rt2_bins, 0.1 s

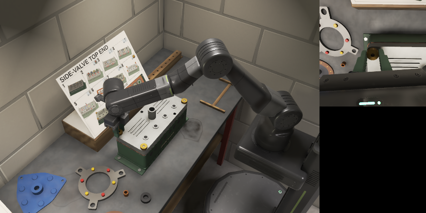R 575 405 159, 0 0 -100, 11 -99 0, 27. Base. Camera -26 995 1149, 39 -58 -71, -82 -57 0

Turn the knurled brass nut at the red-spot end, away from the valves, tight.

0 128 128 128 128 128 86 255 128 128 128
